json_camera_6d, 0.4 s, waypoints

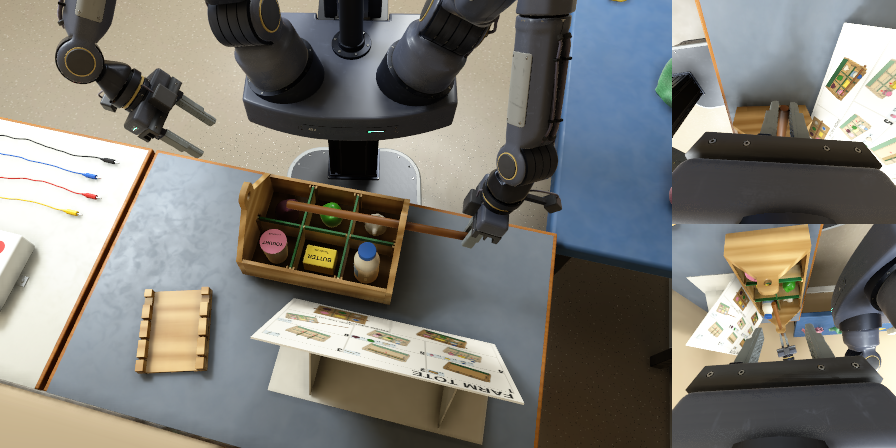R -239 -158 956, 71 44 55, 22 -88 42, 60. L 250 24 1004, -19 54 82, -23 79 -57, 15. Base. Camera 1892, -3 -43 -90
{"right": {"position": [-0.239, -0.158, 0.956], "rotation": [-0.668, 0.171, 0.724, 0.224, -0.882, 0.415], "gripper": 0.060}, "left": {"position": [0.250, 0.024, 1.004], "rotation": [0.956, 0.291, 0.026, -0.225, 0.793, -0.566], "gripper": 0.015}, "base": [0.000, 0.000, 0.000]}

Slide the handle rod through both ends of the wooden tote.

{"right": {"position": [-0.239, -0.158, 0.956], "rotation": [-0.667, 0.171, 0.725, 0.225, -0.882, 0.415], "gripper": 0.060}, "left": {"position": [0.198, 0.014, 1.011], "rotation": [0.956, 0.293, 0.031, -0.225, 0.793, -0.566], "gripper": 0.000}, "base": [0.000, 0.000, 0.000]}
